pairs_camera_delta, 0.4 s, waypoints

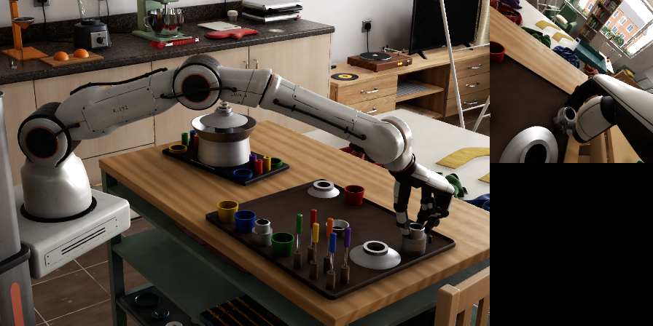R 403 151 1676, 1 92 39, 84 -22 50, 33, tips 21 40 176, 34 94 178, 9 95 177, -14 57 86, -30 57 77. Base. Camera 1703, 0 -93 -37

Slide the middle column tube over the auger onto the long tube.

position x=-23 y=-54 z=+9 grip=-15 thumb thumb_x=+1 thumb_y=+17 thumb_z=-4 index index_x=-2 index_y=-8 index_z=-2 middle middle_x=+0 middle_y=-7 middle_z=-2 ring ring_x=-1 ring_y=+2 ring_z=-5 little little_x=+0 little_y=+1 little_z=-4 | base forward=+0 left=+0 turn_left=+0.0
